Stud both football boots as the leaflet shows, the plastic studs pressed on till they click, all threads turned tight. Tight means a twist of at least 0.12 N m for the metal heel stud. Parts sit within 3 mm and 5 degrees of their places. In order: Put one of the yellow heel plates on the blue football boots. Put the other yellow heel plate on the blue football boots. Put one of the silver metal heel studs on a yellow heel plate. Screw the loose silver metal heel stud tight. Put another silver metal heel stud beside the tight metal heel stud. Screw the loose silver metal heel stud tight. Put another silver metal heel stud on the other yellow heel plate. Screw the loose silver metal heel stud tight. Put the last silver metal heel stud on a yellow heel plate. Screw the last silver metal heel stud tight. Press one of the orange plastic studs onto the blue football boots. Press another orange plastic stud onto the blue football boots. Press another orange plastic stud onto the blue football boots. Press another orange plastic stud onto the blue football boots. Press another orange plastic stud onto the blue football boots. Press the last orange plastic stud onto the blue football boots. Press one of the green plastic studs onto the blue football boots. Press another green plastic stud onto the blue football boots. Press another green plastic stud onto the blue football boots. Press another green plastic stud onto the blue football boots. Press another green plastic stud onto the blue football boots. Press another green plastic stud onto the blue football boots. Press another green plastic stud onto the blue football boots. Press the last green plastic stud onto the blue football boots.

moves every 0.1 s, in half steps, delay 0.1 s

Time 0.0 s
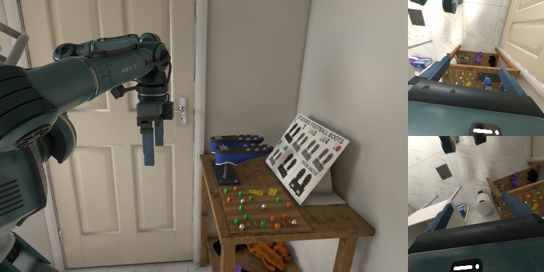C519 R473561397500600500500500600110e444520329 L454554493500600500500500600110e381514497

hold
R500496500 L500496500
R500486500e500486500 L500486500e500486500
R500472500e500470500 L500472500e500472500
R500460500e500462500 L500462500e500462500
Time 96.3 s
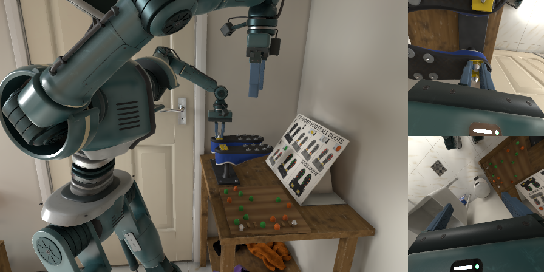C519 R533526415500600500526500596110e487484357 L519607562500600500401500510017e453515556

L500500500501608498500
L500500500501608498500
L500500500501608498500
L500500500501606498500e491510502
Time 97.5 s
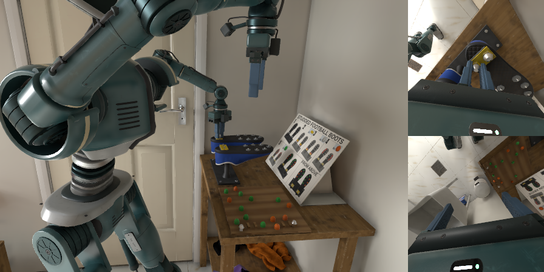C519 R533526415500600500526500596110e487484357 L519607562500600500584500555017e452518557

L499498502502608499500
L499498502502608499500
L499498502502600499500
L499498502501564498500
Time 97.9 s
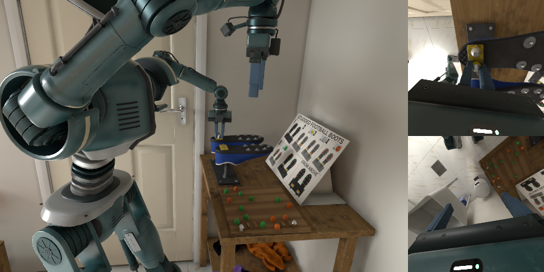C519 R533526415500600500526500596110e486484357 L519607562500600500599500487017e451519557

hold
hold
L500498500500504500500
hold
hold
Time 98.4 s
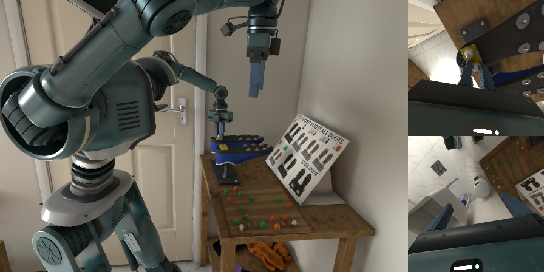C519 R533526415500600500526500596110e486484357 L519607562500600500587500451017e451519557

L499498502501502498510
L499498502501502498505
hold
L501500498500502500500
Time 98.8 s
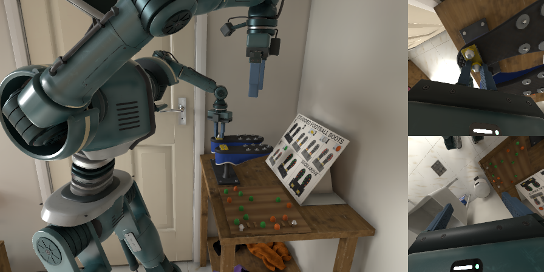C519 R533526415500600500526500596110e486484357 L519607563500600500587500451022e451519557

L501498498
L501480498
L500460494e482500499
L504452466500494500500
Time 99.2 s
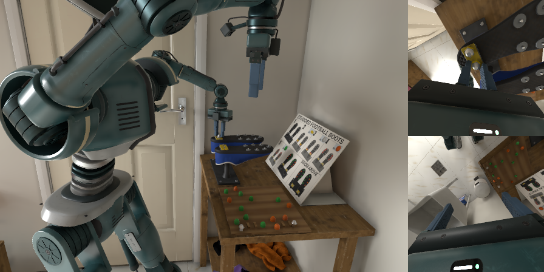C519 R533526415500600500526500596110e486484357 L519604562500600500587500450022e450518557

L508454431500486500506
L508468409499476502500
L511484399499470502500
L513496393500462500500
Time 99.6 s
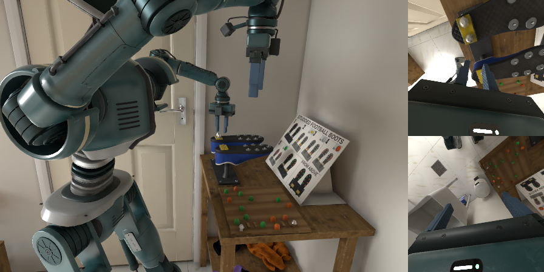C519 R533526415500600500526500596110e487484357 L521595546500600500593500463028e449518557

L514504391498456499500
L512512391498454501500e553528505
L511518393499454502500
L512520395500452500500
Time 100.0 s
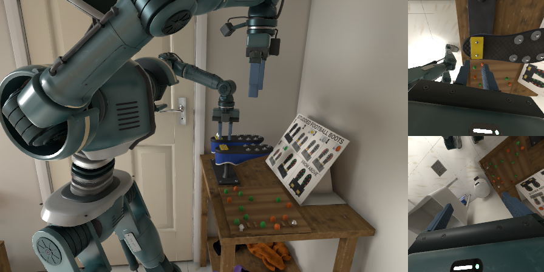C519 R533526415500600500526500596110e486484357 L524596525500600500599500490028e458521558

L512524395498452499500
L512528397498454501500
L512532397499454502500
L512534397500452500500
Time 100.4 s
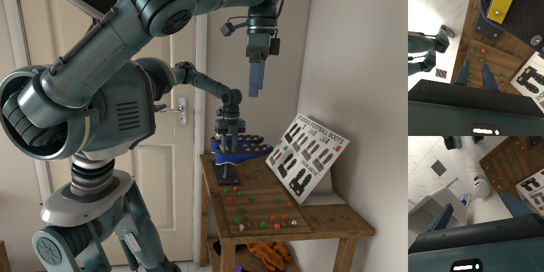C519 R533526415500600500526500596110e486484357 L527602499500600500596500529028e476530556

L511538399500452500500
L511540401500452500500e589554447
L511542401498454499500
L513544402498454499500
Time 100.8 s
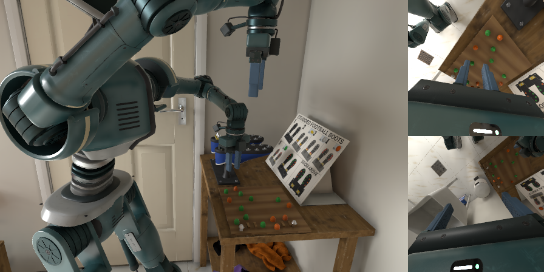C519 R533526415500600500526500596110e486484357 L530611477500600501580500561028e497543547

L512548403499452502500
L511550405500452500500
L511552407500454500500
L509554413498460499500
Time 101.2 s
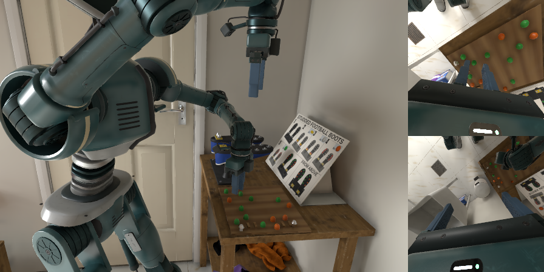C519 R533526415500600500526500596110e486484357 L532620458500600501557500582028e512556530

L509552421498466499500
L506546443500474500500
L505536464500482500500
L503520482
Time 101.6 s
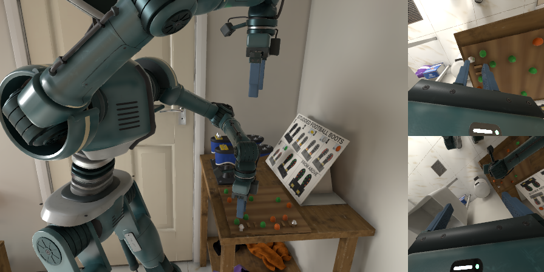C519 R533526415500600500526500596110e486484357 L534632440500600501532500595028e518567514

hold
L500500500
hold
L500502500500498500500
L501508498500490500500
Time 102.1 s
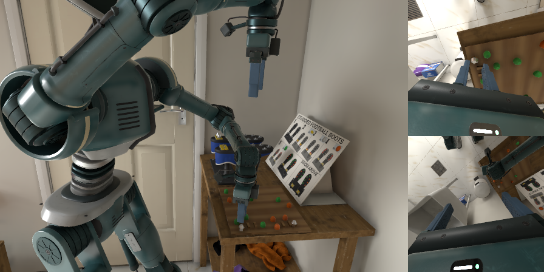C519 R533526415500600500526500596110e486484357 L534634439500600500530500595028e518569512

L501514496500484500500
L499516496500480500500
L499516496500480500500
L501526498
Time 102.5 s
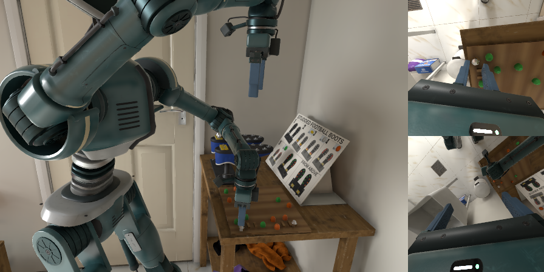C519 R533526415500600500526500596110e487484357 L534636438500600500520500598028e518571511

L500536500e497508495
L500530500500500500500
L501514498
L498506499
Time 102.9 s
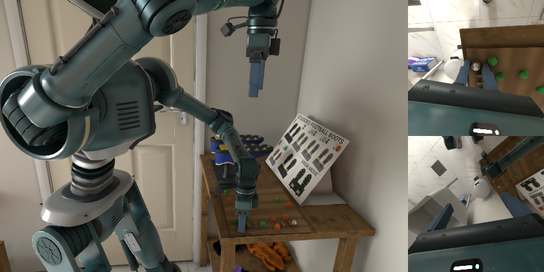C519 R533526415500600500526500596110e487484357 L535643438500600500515500599028e517573510

hold
hold
L500500500500500500472
hold
hold
